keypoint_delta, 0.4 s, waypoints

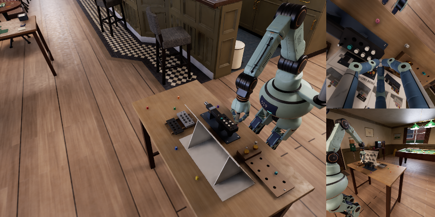R 340 855 811, 0 100 -1, 52 -1 -85, 7, tips 0 -11 146, 10 6 146, -10 6 147. Base. Camera 1003, -5 67 74, 100 8 0

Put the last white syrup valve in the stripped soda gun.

R468507556505499495496500505t500508496i490494494m511494494
